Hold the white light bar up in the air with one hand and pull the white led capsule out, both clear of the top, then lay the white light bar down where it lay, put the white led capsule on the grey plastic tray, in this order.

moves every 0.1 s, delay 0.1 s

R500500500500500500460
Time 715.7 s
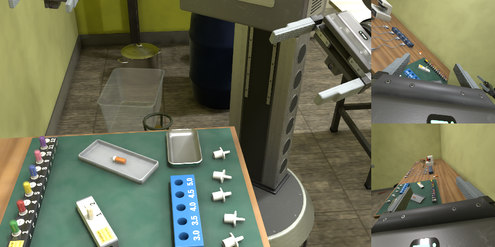C535 R419579474502507400401490498110e409599600 L538572387411507455456458579110e650604427

R502502494501499500460
R505504486503497500460
R507507475505495499500
R509511467506494499460
R512514460508492499500
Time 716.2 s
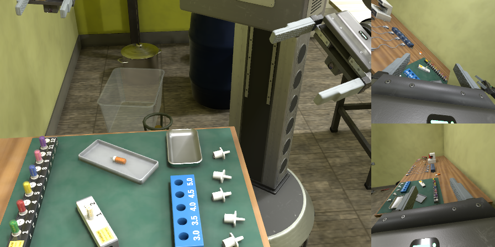C535 R421581466507512401401491492074e406599593 L538572387411507455456458579110e650604427

R515516456509491500500
R516518452510490500500
R517520450511490500500
R517521450512491501500
R518523449512491501500
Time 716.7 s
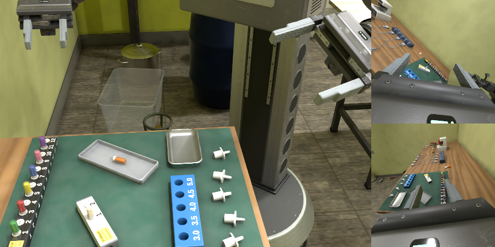C535 R429590443522528407403494475056e402602563 L538572387411507455456458579110e650603427

R518523451511492502500
R517524451511492502500
R517525452511493502500
R517527452511493503500
R517528453511493503500
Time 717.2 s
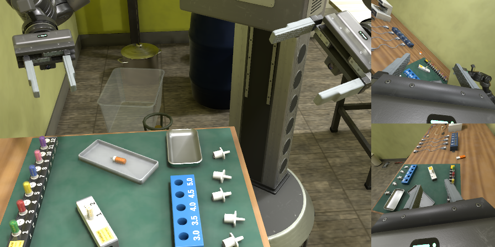C535 R439602417534546418408497460056e405598531 L538572387411507455456458579110e650603427

R517528454511494504500
R516527457511495504500
R514525461510495504500
R512521468508496503500
R510518474506497503500
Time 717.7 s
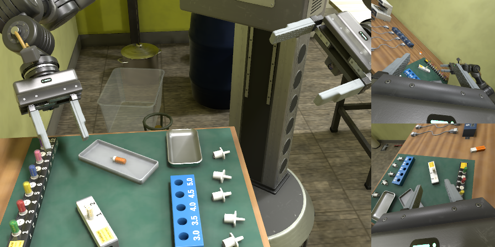C535 R448616394539563433414500449056e419586500 L538572387411507455456458579110e650603427

R507515480504498502500
R504511486503499501500
R502506492502500501500
hold
hold
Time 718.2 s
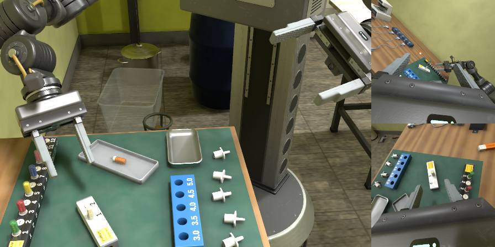C535 R450621387539567437415500447056e425581492 L538572387411507455456458579110e650604427

R500500500
hold
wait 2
R501501500
R503507497
R506513493
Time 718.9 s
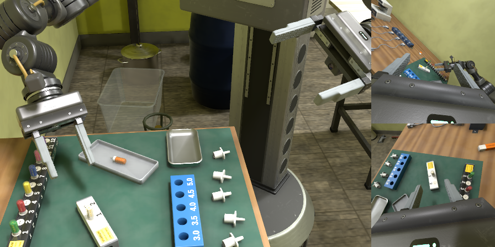C535 R451622387539567437415500447056e426582491 L538572387411507455456458579110e650604427

R509518490
R509520490
R509521491
R506520492
R505518493
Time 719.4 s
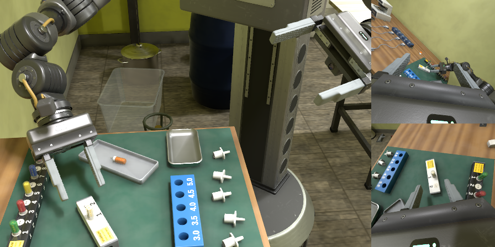C535 R455631382539567437415500447056e431584488 L538572387411507455456458579110e650604427

R503517496
R503515497
R501512498
R500507499
hold
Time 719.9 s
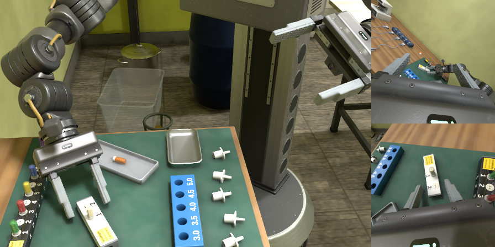C535 R456639380539567437415500447056e436586485 L538572387411507455456458579110e650604427

hold
hold
R500499500500500500460
R500500500500500500460
R500500500500500500460
R500500500500500500462
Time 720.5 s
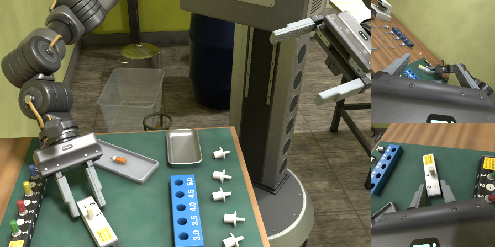C535 R456639380539567437415500447031e437586485 L538572387411507455456458579110e650604427

hold
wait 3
R500492500 L497500500500501497460
R500483500 L494500500499503494460
R500473500 L490501500498505490460
R501468501 L488503500498506488460
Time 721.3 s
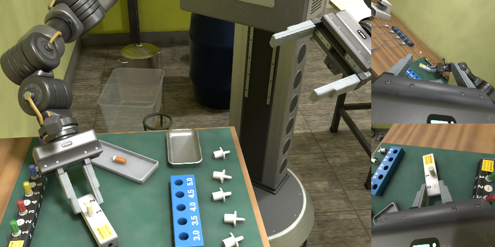C535 R456635380539567437415500447030e435583485 L536572387410512457456461581083e650597422

R507461502500498500500e496488500 L486506499498507486460
R515459503499496499500e496487499 L484509498498508484464
R532467506498492498500e499495500 L483512497497509483500
R547480509497489498500 L482515497496509483500
R555489510498489498500 L480519497496510484500
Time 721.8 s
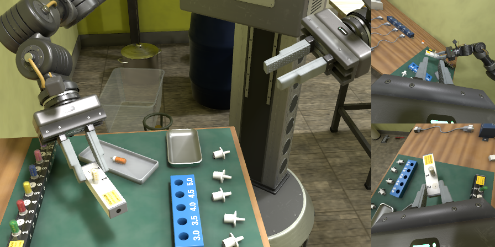C535 R465617382544566439419500441030e434580485 L528576386411534468459476588025e640586409

R555492508499490499500 L480521497497510484500
R551494506500492500500 L479524497497511484500e465487480
R545495504501494501500 L479525496496511484500e473484483
R537496502502496501500 L480526496496510486500e476482486
R530496501502497501500 L482525496496509487500e478484488
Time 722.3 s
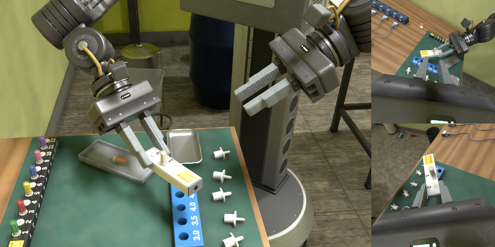C535 R491614386553566446428500430030e441581481 L518588384419556482472492596025e624580400

R522497501501498501500 L485522496497508489500e481490491
R515498501501499501500 L487518497497507492500e483492493
R507499500 L491514498498505494500e487493495
L494509499499503496500e493495497
L497504500e495495498
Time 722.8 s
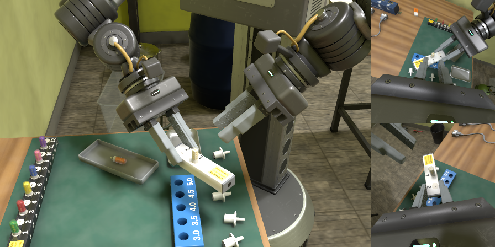C535 R499613386553568449430500429030e445580478 L511598382427567488483499599025e617576396

L499502500
hold
hold
hold
L494506500
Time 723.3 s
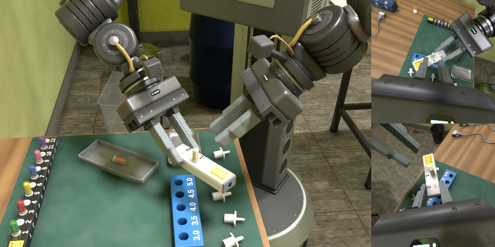C535 R499613386553568449430500428030e445580478 L511599382428568489484500599025e616575396

L489512499
L485516499
L486515498
L488513498
L491510499499500500500
